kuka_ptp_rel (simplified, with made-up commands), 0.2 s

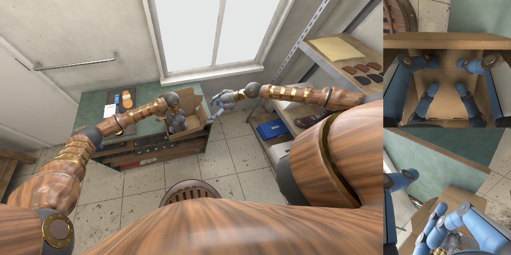R joints 77 82 -118 114 84 -29 -116, 630 -290 129, 39 52 -76, -84 54 -6, 166, tips 0 -82 179, -26 0 113, 4 103 177, -12 0 179. L joints 26 55 -95 96 55 -89 -55, 588 -20 21, 0 0 -100, 60 80 0, 56, tips 0 37 178, 36 2 178, 0 -38 178, -38 0 179. Torso joints 372. Base. Camera 97 -18 840, 49 -11 -87, -22 -98 0

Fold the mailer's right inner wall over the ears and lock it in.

R: GRIP(162.7)
R: SET_middle({middle_x -3.7, middle_y -6.9, middle_z 1.9})
L: GRIP(58.3)
